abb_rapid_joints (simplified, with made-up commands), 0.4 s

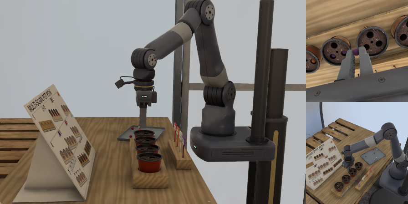R joints -41 31 83 -1 65 41, 410 297 144, 1 -1 -100, -1 -100 0, 12. Torso joints 514. Base. Camera 501 1541 447, -10 -98 -18, -100 10 2
MoveAbsJ [-40.5,31.3,83.0,-0.5,65.4,41.3], v10, fine, tool0;
g_MoveTo 11.5;
Set_torso [514.4];
Set_base [0.0,0.0,0.0];

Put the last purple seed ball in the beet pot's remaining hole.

MoveAbsJ [-45.2,40.6,77.1,-0.1,61.6,46.3], v200, fine, tool0;
g_MoveTo 8.7;
Set_base [0.0,-0.1,0.0];
